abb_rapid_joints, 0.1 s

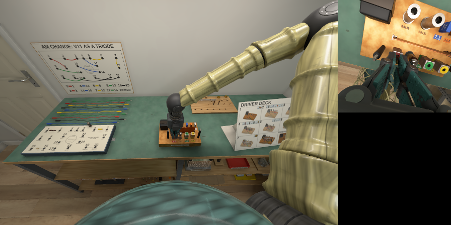R joints 127 36 44 135 -82 -55 -87, 513 -121 115, 0 0 -100, -16 -99 0, 9. Torso joints 650. Base. Camera 130 -16 681, 69 -13 -71, -19 -98 0
MoveAbsJ [127.1,36.5,43.8,134.7,-82.2,-55.0,-86.9], vmax, fine, tool0;
g_MoveTo 8.6;
Set_torso [649.9];
Set_base [0.0,0.0,0.0];

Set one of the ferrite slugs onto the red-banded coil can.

MoveAbsJ [126.9,36.4,43.7,134.6,-82.3,-54.9,-86.9], vmax, fine, tool0;
g_MoveTo 23.6;
Set_base [0.1,0.0,0.0];
